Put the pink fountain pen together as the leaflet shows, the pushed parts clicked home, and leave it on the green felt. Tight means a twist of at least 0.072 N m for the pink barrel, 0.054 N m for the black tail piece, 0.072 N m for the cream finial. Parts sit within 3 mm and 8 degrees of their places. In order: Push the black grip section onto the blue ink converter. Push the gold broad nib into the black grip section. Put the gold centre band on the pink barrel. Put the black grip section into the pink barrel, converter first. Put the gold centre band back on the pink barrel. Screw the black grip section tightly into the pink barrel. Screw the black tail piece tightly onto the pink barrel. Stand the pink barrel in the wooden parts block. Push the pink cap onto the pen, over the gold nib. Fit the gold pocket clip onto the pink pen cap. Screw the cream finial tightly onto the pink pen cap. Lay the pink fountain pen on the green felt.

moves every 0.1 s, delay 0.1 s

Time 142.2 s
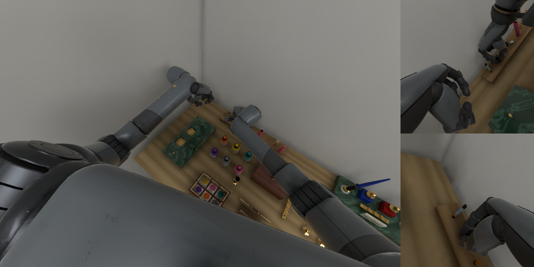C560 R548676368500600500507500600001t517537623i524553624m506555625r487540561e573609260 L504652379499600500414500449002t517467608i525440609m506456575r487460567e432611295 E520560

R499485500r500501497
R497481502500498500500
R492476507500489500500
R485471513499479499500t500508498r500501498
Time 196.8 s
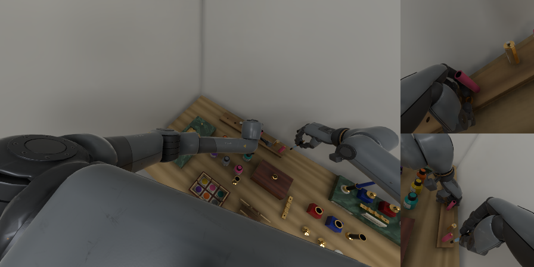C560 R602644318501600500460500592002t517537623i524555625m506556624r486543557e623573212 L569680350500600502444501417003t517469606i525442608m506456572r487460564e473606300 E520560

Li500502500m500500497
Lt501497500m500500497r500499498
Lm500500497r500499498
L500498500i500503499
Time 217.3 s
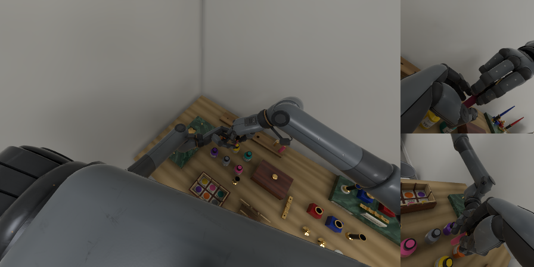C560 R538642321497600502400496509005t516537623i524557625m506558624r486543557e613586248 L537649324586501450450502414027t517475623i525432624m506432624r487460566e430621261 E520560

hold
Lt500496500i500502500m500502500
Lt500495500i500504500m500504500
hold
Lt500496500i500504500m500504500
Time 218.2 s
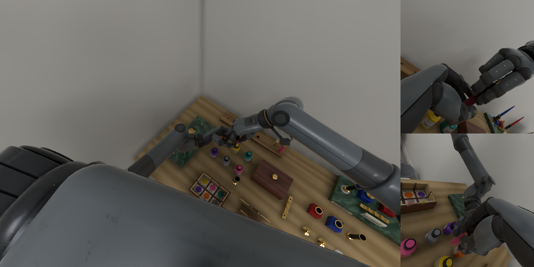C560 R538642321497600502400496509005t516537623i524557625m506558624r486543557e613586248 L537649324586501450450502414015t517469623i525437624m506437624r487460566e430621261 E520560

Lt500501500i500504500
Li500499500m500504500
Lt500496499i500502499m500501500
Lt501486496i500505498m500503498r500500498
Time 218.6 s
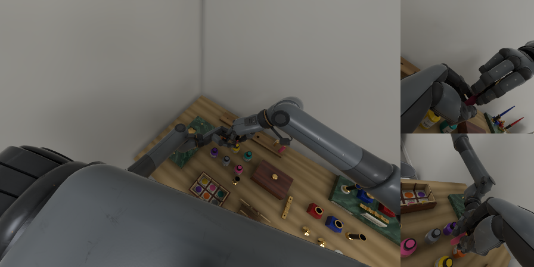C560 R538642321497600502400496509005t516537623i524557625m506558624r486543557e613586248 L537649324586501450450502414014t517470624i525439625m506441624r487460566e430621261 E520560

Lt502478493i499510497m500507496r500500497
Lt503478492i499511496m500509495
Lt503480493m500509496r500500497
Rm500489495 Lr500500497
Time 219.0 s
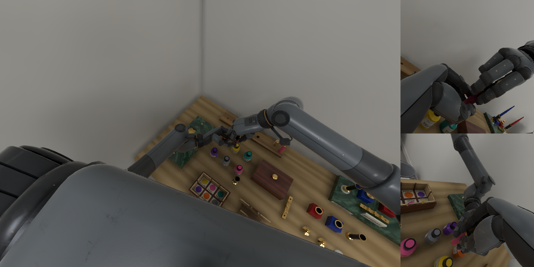C560 R538642321497600502400496509005t516537623i524557625m506558624r486543557e613586248 L537649324586501450450502414009t517466623i525440624m506441624r487460564e430621261 E520560

Rt503517494i499490497m500490496
Rt502513496i499493498m500493497 Lr500500497
Rt501504499i500497499m500497499
Rt499500500i500500499m500501500
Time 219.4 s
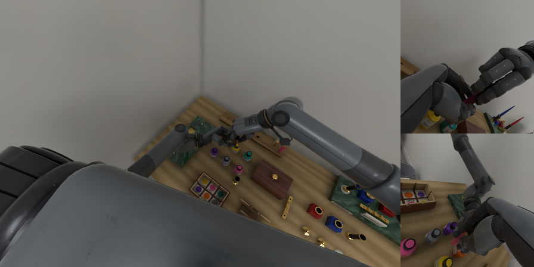C560 R538642321496600502400496509006t517536623i524558625m506558624r486543557e613586248 L537649324586501450450502414009t516466623i525441624m506441623r487460560e430621261 E520560

R500500500500499500500t500499500i500501500 Lr500499498
Rt500499500i500502500m500502500
R500499500500497500500t500498500i500502500m500502500
R500497500500493499500t500498499i500502499m500503499 Lr500499498
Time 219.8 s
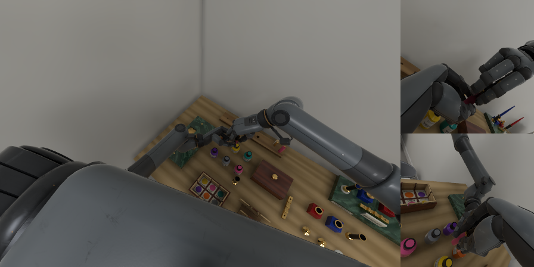C560 R538642321496600502400496508010t517534624i525560625m506560624r486543557e613586248 L537649324586501450450502414009t516466623i525441624m506441623r487459558e430621261 E520560

R500495500500489499500
R499494500500485499500i500501500m500502500
R499493500500483499500m500500501
R500493500500483498500i500501500r500499503
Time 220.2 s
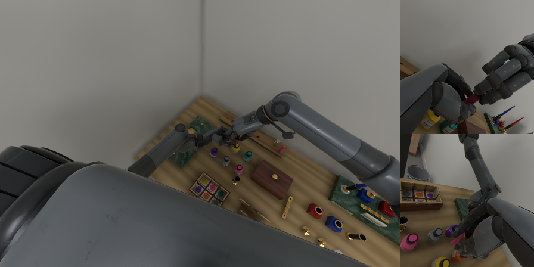C560 R538639321497600502401498489014t516532623i525562624m506563624r486543557e611584252 L537649324586501450450502414009t517466623i525441624m506441623r487458556e430621261 E520560

R500493501499484498500t500499501m500499500r500498506
R499493500499483499500r500497507
R499493500499483499500r500499506e493491517
R500493500499484499500r500500504
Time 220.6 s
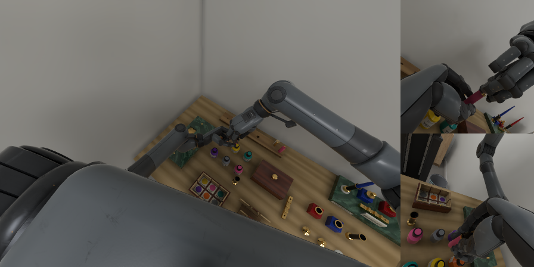C560 R538637321499600500407499464015t516531624i525562624m506562624r487540563e608582259 L537649324586501450450502414009t517466623i525441624m506441623r487458556e430621261 E520560

R500494501500486499500r500500503
R500496500500489499500
R500497500500493499500
hold
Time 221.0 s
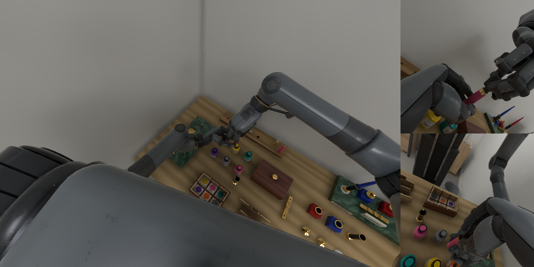C560 R538634321500600500416500447015t516531624i525563624m506562624r487540566e606579265 L537649324586501450450502414009t517466623i525441624m506441623r487458556e431621261 E520560

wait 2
Rt501505500i500496500m500496500
hold
Rt500505500m500496500
Rt500505500i500496500m500495500
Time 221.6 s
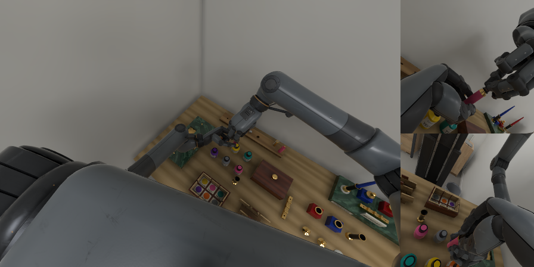C560 R538634321501600500416501446009t517534624i525560624m506560624r487540566e605579266 L537649324586501450450502414009t517466623i525441624m506441623r487458556e431621261 E520560

Rt500505500i500496500m500495500
Rt500500499i500496500m500501500
Rt500499499i500496500m500501499
Rt500505499i500499500m500497499
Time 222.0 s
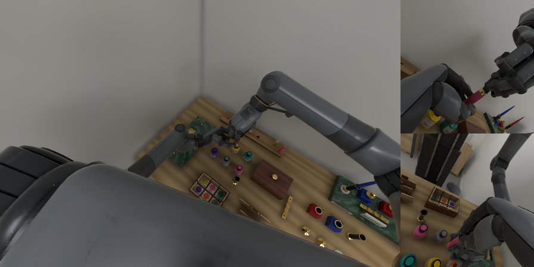C560 R538634321500600500416501446004t517536624i524556625m506557625r487540566e605579266 L537649324586501450450502414009t516466623i525441624m506441623r487458556e431621261 E520560

Rt501512497i500498499m500493498r500500498
Rt501513497r500500497
Rt501513496i500496498
Rm500493497r500500497
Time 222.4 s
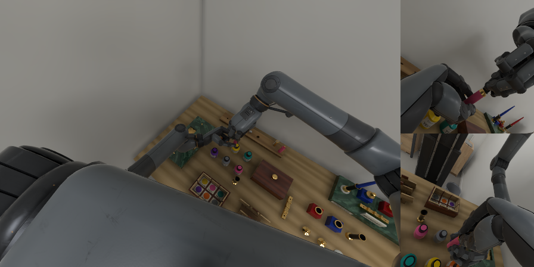C560 R538634321501600500416501446001t517538624i524556624m506557625r487540565e605579266 L537649324586501450450502414009t516466623i525441624m506441624r487458556e431621261 E520560

Ri500495498r500500497
R502499499
R503498498i500496499r500500497
R503498500
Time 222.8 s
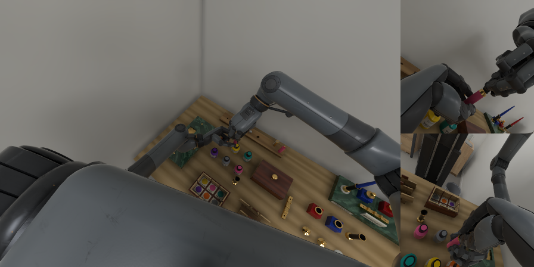C560 R538634321500600500416500446001t517539624i524555624m506557625r487540561e605579266 L537649324586501450450502414009t516466623i525441624m506441624r487458556e431621261 E520560

R501499502
Rt501513495i500495498m500491496r500501498
R499499502t501515495m500490495r500501498
R498499501
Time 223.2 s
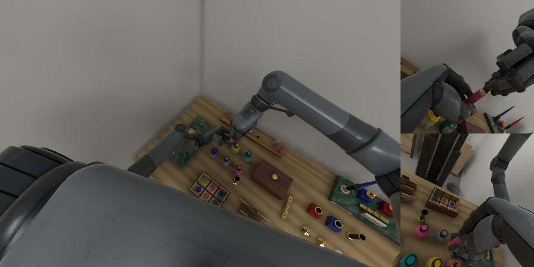C560 R539634322500600500416500446001t517539624i524555624m506557625r487540559e605579266 L537649324586501450450502414009t517466623i525440624m506441624r487458556e431621261 E520560

R497499499i500495498m500489495r500501499
R498499498r500501499
R499499497
R500499497t501515494r500501499
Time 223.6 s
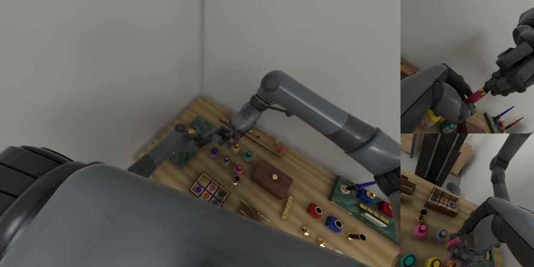C560 R538634322501600500416501446000t517539624i524554624m506557625r487542557e605579266 L537649324586501450450502414009t517466623i525441624m506441624r487458556e431621261 E520560

R502499498
R503499499
R502499500
R501500501
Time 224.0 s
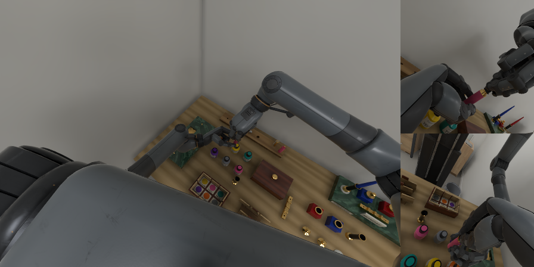C560 R538634321500600500416500446000t517539623i524554624m506557625r486543556e606579265 L537649324586501450450502414009t517466623i525441624m506441624r487458556e431621261 E520560

R499501502
R499502501
R500502500
hold
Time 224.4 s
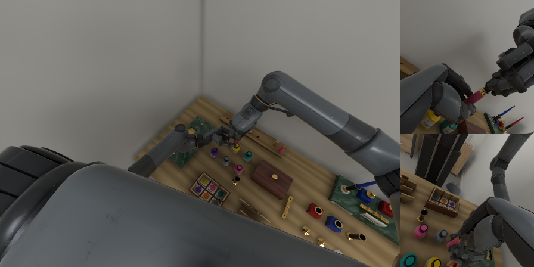C560 R538634321500600500416500446000t517540623i524554624m506557625r486543556e605579266 L537649324586501450450502414009t517466623i525440624m506441624r487458556e431621261 E520560

Rm500489494
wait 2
R500501500500504500500
R501501500500512500500
R501501499500517500500
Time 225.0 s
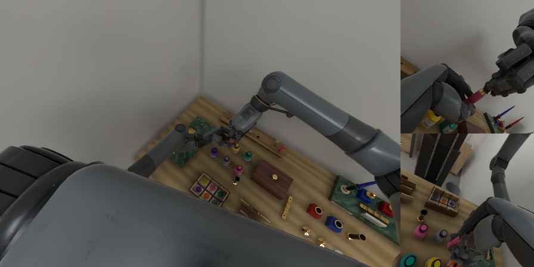C560 R538634321500600500415500448000t517540623i524554624m506557625r486543556e606580265 L537649324586501450450502414009t516466623i525440624m506441624r487458556e431621261 E520560

R500501499499519500500t500514495
R500501500499519500500
R499501499500519500500
R499501498500519500500
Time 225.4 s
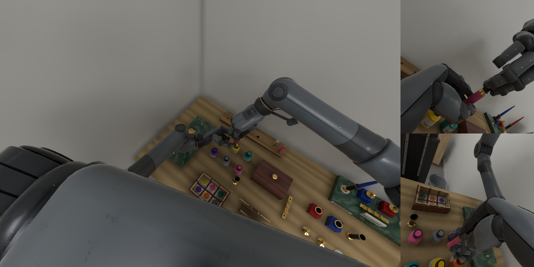C560 R538634321500600499404500473000t517539623i524554624m506557625r486543556e609581259 L537649324586502450450502414009t516466623i525440624m506441624r487458556e430621261 E520560

R500501498500519500500
R501501498500519500500 L500499500
R501501499500519500500
R501501500500519500500
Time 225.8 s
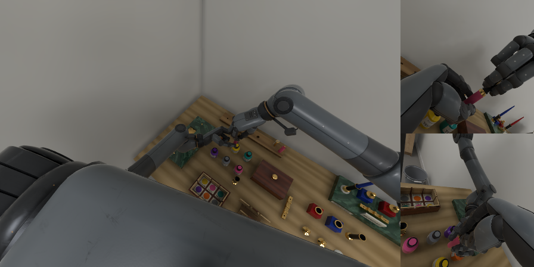C560 R538635321500600499400500501000t517539624i524554624m506557625r486543556e613582252 L537649324586501450450502414009t516466623i525441624m506441624r487458556e431621261 E520560

R501501500499519500500
R500501500499519500500
R499502500500519500500
R498502499500519500500
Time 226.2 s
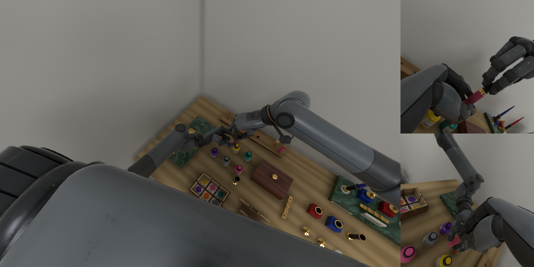C560 R538634321500600499404500529000t517539624i524554624m506557625r486543556e615583246 L537649324586501450450502414009t516466623i525440624m506441624r487458556e431621261 E520560

R498501498499519500500i500496499m500487493
R499501498499518500500
R500502497500518500500
R500502498500519499500
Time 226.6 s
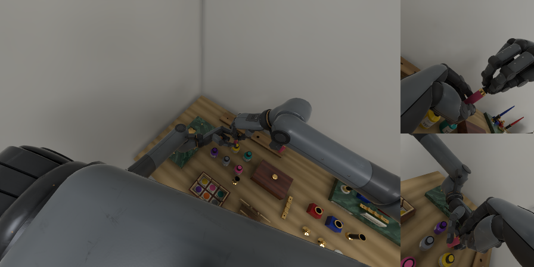C560 R537634321499600499416500555000t516539624i524554624m506557625r486543556e615586241 L537649324586501450450502414009t516466623i525440624m506441624r487458556e431621261 E520560

R500502499499519499500 Lt504480493r500499500
R499501500499515500500
hold
R500502499500502500500
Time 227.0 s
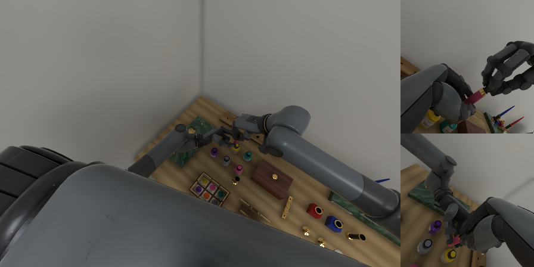C560 R537634321499600499433500575000t516539624i524554624m506557625r486543556e614590237 L537649324586501450450502414009t517466623i525440624m506441624r486457556e431621261 E520560

R500502499
hold
R500500499499510500500
R499500499498529499500
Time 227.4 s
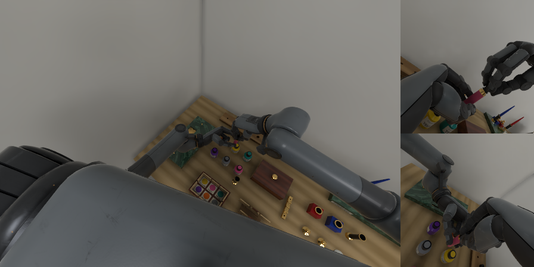C560 R537634321499600499435500576000t516539624i524554624m506557625r486543556e613591237 L537649324586501450450502414009t517466623i525440624m506441624r486457556e431621261 E520560

R498501499499542499500
R498500499499547500500
R498499499499547500500
R498499500500548500500
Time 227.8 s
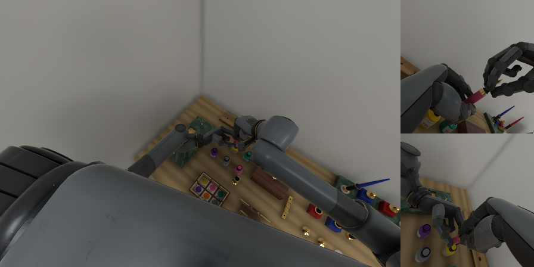C560 R537634321498600498484501599000t516539624i524554624m506557625r486543556e604603234 L537649324586501450450502414009t517466623i525440624m506441623r486457556e431621261 E520560

R498499501500548499500
R498498501499548499500
R497498500499537499500e462513518
R498498500500518499500
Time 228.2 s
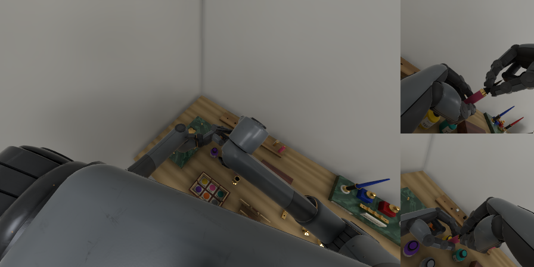C560 R537634321497600499553502585000t516539624i524554624m506557625r486543556e585614239 L537649324586501450450502414009t517466623i525440624m506441623r486457556e430621261 E520560

hold
hold
Rt501510497i500497499m500490495
R499499500500498500500t500503499i500499499m500496498
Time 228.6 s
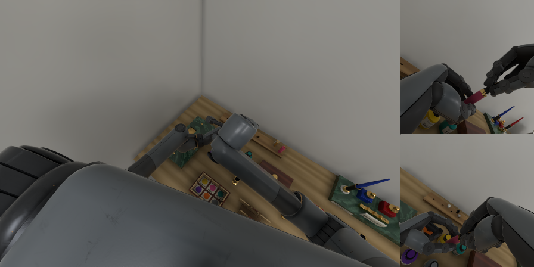C560 R537634321498600500566501576000t516539623i524554624m506557625r486543556e580615242 L537649324586501450450502414009t517466623i525441624m506441623r486457556e430621261 E520560

R499499500500496500500t500499500i500501500m500501500
R500499499500495500500t500499500i500501500
R501499499500489500500t500498500i500502500m500502500
R501500499500480500500t500498500i500502500m500502500
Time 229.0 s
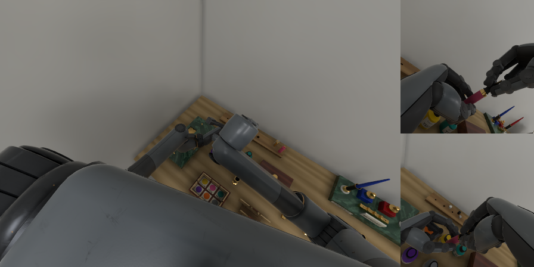C560 R537633321498600500562501579003t516538624i524556624m506559625r486543556e582615241 L537649324586501450450502414009t517466623i525441624m506441623r486457556e431621261 E520560

R501501499500466500500t500494500i501505500m500505499r500499502
R501502499500454500500t500493500i501508500m500507499r500499505e546477483
R502502498501448500500i501508500r500497506
R502501499501447500500i500504500m500501500r500498507
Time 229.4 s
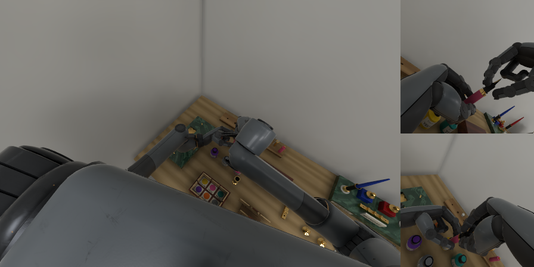C560 R537634321499600499517501598013t516533624i525561624m506564624r487542558e596609236 L537649324586501450450502414009t517466623i525440624m506441623r486457556e431621261 E520560

R502501500501447500500r500499505
R501501500500447501500t501499500i500499500r500500504
R502501501500446501500m500499500
R502501502500447500500
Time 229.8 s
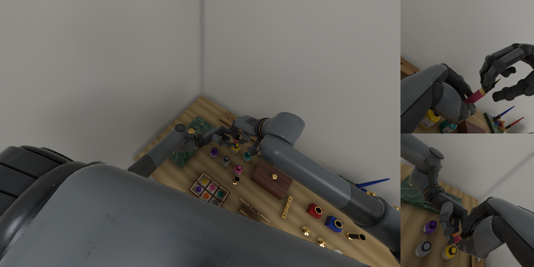C560 R537635320500600499441501581019t516530624i525565624m506565624r487540565e612593236 L537649324586501450450502414009t517466623i525440624m506441623r486457556e430621261 E520560

R502501502500447500500
R501501501499446500500
R499500501499446500500
R498500501499448500500
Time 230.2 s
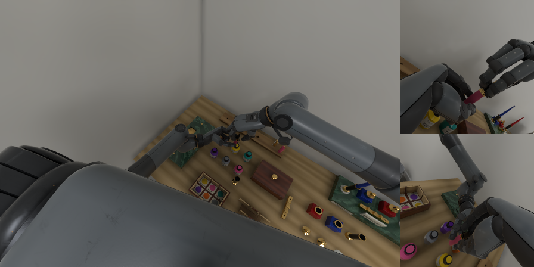C560 R538636321501600500401501514019t517529624i525564624m506565624r487540566e615579250 L537649324586501450450502414009t517466623i525440624m506441623r486457556e430621261 E520560

R499500500499456500500
R499500500499467500500
R500500499499482500500
R500500499499494500500
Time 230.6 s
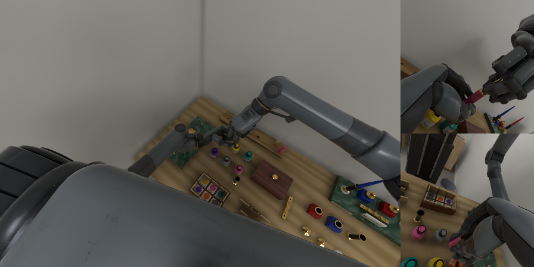C560 R538636321500600500413500450019t517529624i525564624m506564624r487540566e607578265 L537649324586501450450502414009t517466623i525440624m506441623r486457556e431621260 E520560

hold
hold
Rt500503500i500498500m500497500
Rt500506500i500496500m500495500
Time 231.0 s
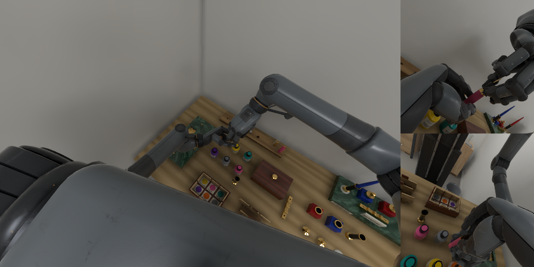C560 R538636321500600499416500446019t517529624i525564624m506564624r487540566e606578266 L537649324586501450450502414009t517466623i525440624m506441623r486457556e430621261 E520560

hold
R500500500500501500500t500505500i500496500m500495500
Rt500505500i500496500m500495500
R500500500500502500500t500501500i500496500m500495500
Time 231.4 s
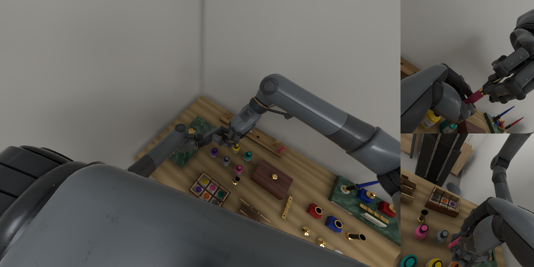C560 R538636321500600499416500446009t517534624i525561624m506559625r487540566e606578266 L537649324586501450450502414009t517466623i525441624m506441623r486457556e431621261 E520560

R500500500500505500500i500495500m500500499
R500500500500510500500i500495500m500501499
R500500499500519500500i500495500
R500500499501528500500t500505499i500499500m500498500 Lt502481493i499511496m500507497
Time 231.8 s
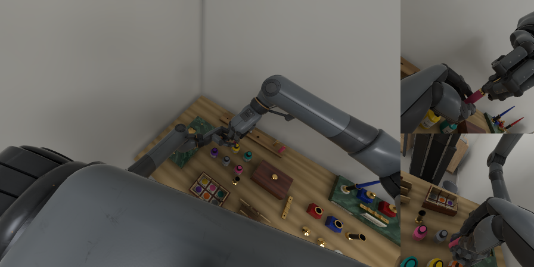C560 R538636321500600499411500453006t517534624i524555625m506558624r487540566e607578264 L537649324586501450450502414009t517466623i525440624m506441623r486457556e431621261 E520560

R500501499501538500500t501511497i500498499m500495499r500500499
R500500499501546500500t501516494i500496497m500492497r500500497
R500500499500550500500t502516494i500494497m500491496
R500501500500550500500m500489495r500500497
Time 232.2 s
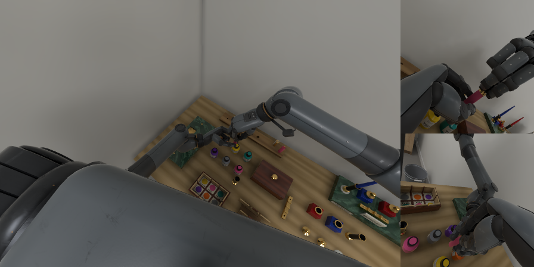C560 R538636321501600500400501507002t517538623i524553624m506559625r487540565e614579252 L537649324586501450450502414009t517466623i525440624m506441624r486457556e431621261 E520560

R499501500501550500500t501513496i500497499m500487495r500500497e500522468
R499501499501550500500t501512496
R499501500501551499500m500487494r500500497
R499502500501551499500
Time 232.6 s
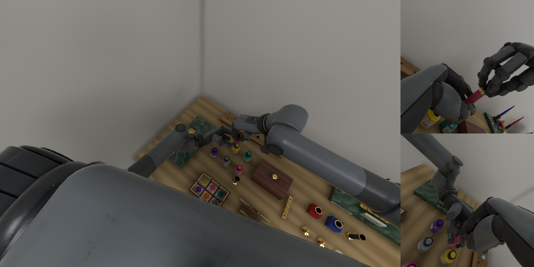C560 R537636321500600499433501574000t517539623i524550623m506560626r487540561e615588239 L537649324586501450450502414009t517466623i525440624m506441624r486457556e431621261 E520560

R499502501501552499500t501513495i500499500r500500497
R500502501500552499500
R500502501500551499500
R500501500500550499500r500501499
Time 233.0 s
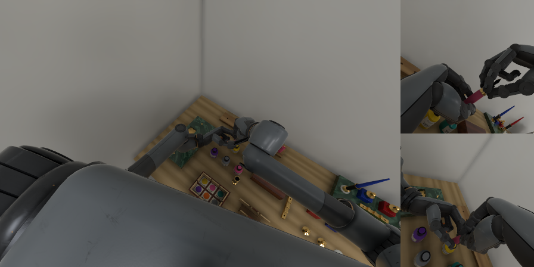C560 R537636321500600500503500600000t517539623i524550623m506559625r487540558e600605236 L537649324586502450450502414009t517466623i525440624m506441624r486457556e430621261 E520560

R500501500500542499500e458519517
R500501499499532498500
R500501499499518499500m500487493r500501499
hold
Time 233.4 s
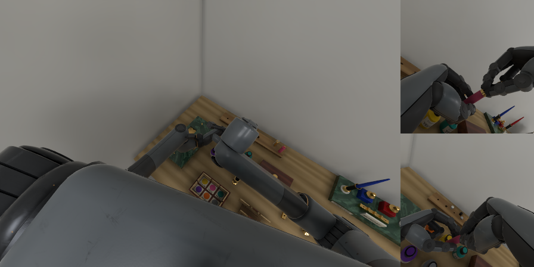C560 R537636322500600500562500579000t517540623i524550623m506559625r487541557e583615241 L537649324586502450450502414009t517466623i525440624m506441624r486457556e431621261 E520560

Rt500510497i500501500m500487494r500501499
Rt500512496i500499500r500501499
Rt500509497m500490495r500501500
R500501500499499499500t500503499i500499500m500497499r500500501
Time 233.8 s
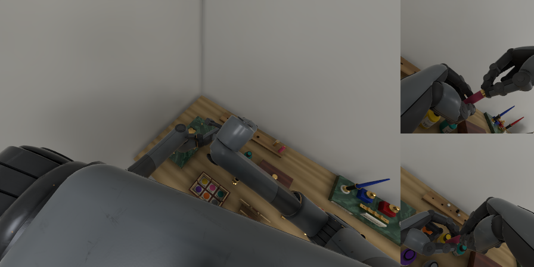C560 R537636322500600500566500575000t517539623i524550623m506559625r487542556e581615242 L537649324586502450450502414009t516466623i525440624m506441624r486457556e430621261 E520560

R500501500500498499500t500499500i500501500m500501500r500499501
R500501500500497500500i500502500r500499500
R501500499500495500500t500499500i500503500m500502500
R501500499500489500500t500498499i500504500m500503499
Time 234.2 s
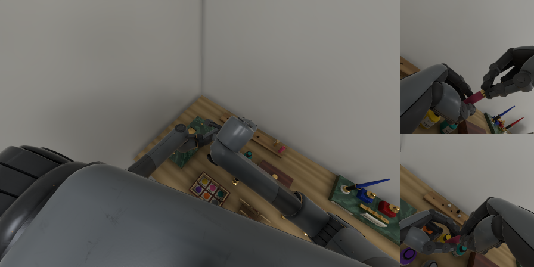C560 R537636322501600500564500577001t517538623i524550623m506560626r487542557e582615242 L537649324586502450450502414009t516466623i525440624m506441624r486457556e431621261 E520560

R500501499500480500500t500494500i501509501m500506500r500500501
R500501499499466500500t500492500i501513501m500506499r500499505e536484488
R501500499499453500500i501515502m500502500r500498506
R502500499499447501500i501513502m500499500r500498506
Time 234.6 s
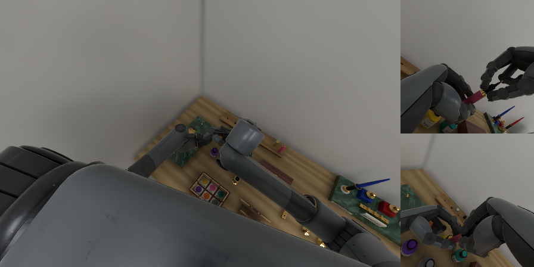C560 R537636321501600499536500593012t517533623i524557623m506566625r487541558e591611238 L537649324586501450450502414009t516466623i525440624m506441624r486457556e431621261 E520560

R502499498500446501500t500499500i500505501r500500505e545462491
R501498499500447501500i500498500r500500504
R500498500499447501500
R500499501499447501500m500499499
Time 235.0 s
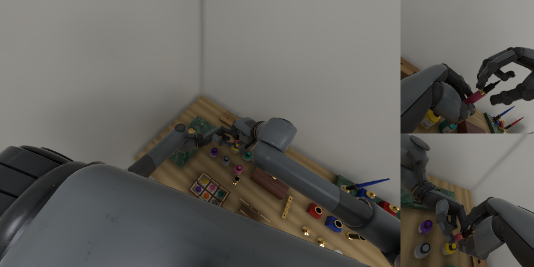C560 R537637321502600499458502591020t517529623i525568625m506565625r487540565e610595236 L537649324586501450450502414009t516466623i525440624m506441624r486457556e430621261 E520560

R501499501499446501500i500498500
R501498502499447501500
R500497502499447502500
R498497501499446502500
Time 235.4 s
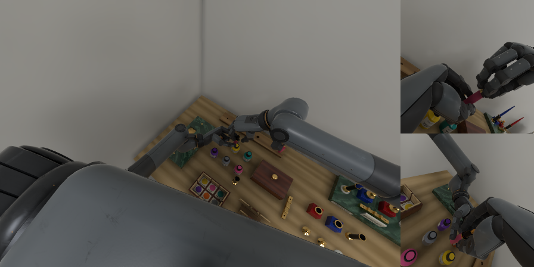C560 R538637321503600499406503534018t517529623i525564624m506564624r487540566e617578248 L537649324586501450450502414009t516466623i525440624m506441624r486457556e430621261 E520560

R497498500499447501500
R498498500499455500500
R499499500499466500500
R499499500499481500500
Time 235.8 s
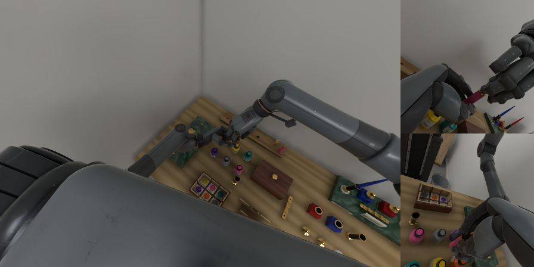C560 R538636321501600500408501461018t517529623i525564624m506564624r487540566e609576263 L537649324586501450450502414009t516466623i525440624m506441624r486457556e431621261 E520560

R499499500500494500500
hold
R500500499
Rt500502500i500498500m500498500
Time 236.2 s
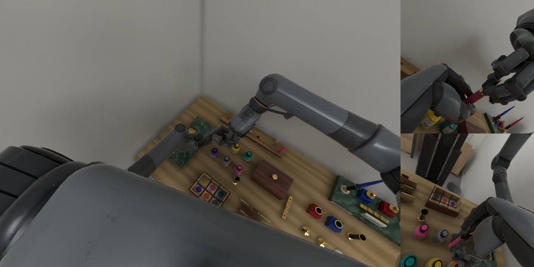C560 R538636321501600500416501446018t517529623i525564624m506564624r487540566e606576267 L537649324586501450450502414009t516466623i525440624m506441624r486457556e431621261 E520560

Rt500504500i500496500m500496500
hold
R500500500500501500500t500504500i500496500m500496500 Lt504481494i499512496m500508497
Rt500503500i500496500m500496500
